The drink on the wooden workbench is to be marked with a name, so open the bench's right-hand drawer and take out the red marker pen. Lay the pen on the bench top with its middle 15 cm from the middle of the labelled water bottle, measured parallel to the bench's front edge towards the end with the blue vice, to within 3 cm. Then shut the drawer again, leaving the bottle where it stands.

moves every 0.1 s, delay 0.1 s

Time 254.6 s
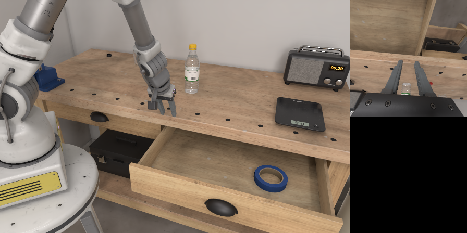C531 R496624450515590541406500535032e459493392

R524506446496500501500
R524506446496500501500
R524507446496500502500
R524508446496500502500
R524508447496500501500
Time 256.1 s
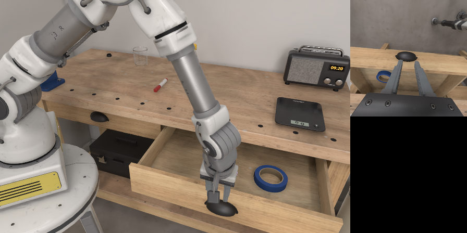C531 R530645373510596528406499535032e479510371

R502554499501500499500e523540479
R503544506502500498500e517534482
R505524514502501498500
R506508515
R504501510501500499500
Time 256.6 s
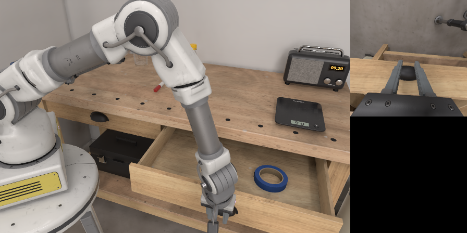C531 R532665376511595530406500535032e489527363

hold
hold
R501500505501500500500
R504500512502500500500
R508501521505500498500
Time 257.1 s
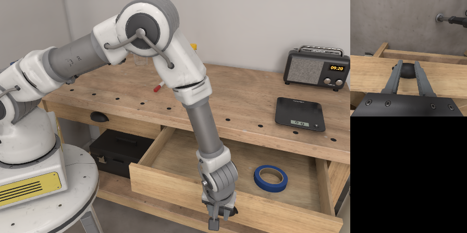C531 R533665378512594531406500535032e490528364

R511501530508500497500
R515502543512500496500
R519504552514500495500
R519505555515500494500
R519505554515500494500e508529486
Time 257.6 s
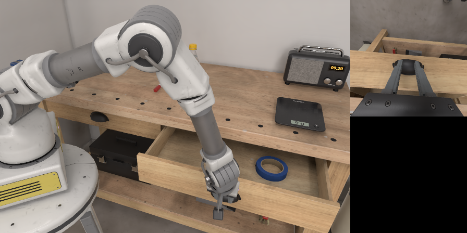C531 R539665395518587547406500535032e491532359

R518505554515500495500e509533489
R519505555514499495500
R518505554514500495500
R518505553514500495500
R518505553513500496500
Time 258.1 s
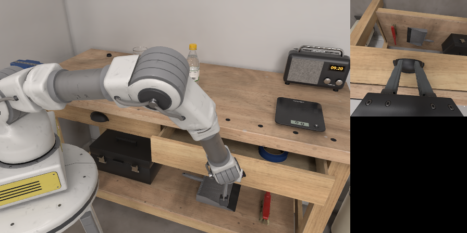C531 R549665421525569567406500535031e494547352

R518505553511500496500
R517505550507500497500
R515505547504500499500
R511505537
R508505527
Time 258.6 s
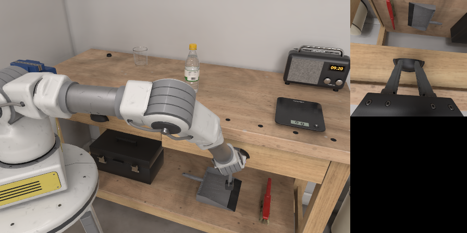C531 R558665445529557577406500535032e498564358

R505503518
R503503513
R503501507
hold
hold
